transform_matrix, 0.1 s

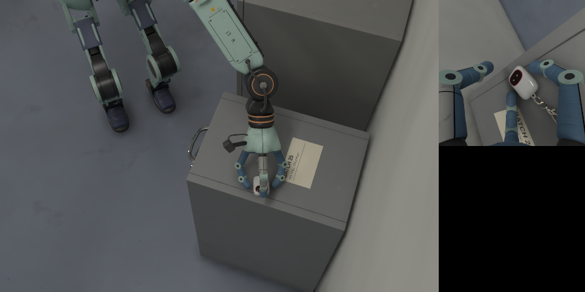R 767 124 645, 65 -29 -70, -64 29 -71, 60, tips 0 -39 146, 33 17 146, -33 18 146. Camera 1228 -171 1846, -44 18 -88, 42 91 -3
matrix: -0.409 -0.641 0.649 0.767 -0.912 0.293 -0.285 0.124 -0.008 -0.709 -0.705 0.645; gripper: 0.060; thumb: 0.000 -0.039 0.146; index: 0.033 0.017 0.146; middle: -0.033 0.018 0.146

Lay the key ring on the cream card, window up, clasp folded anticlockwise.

matrix: -0.409 -0.642 0.649 0.767 -0.913 0.294 -0.285 0.124 -0.008 -0.709 -0.706 0.642; gripper: 0.064; thumb: 0.000 -0.036 0.146; index: 0.032 0.021 0.147; middle: -0.032 0.020 0.147
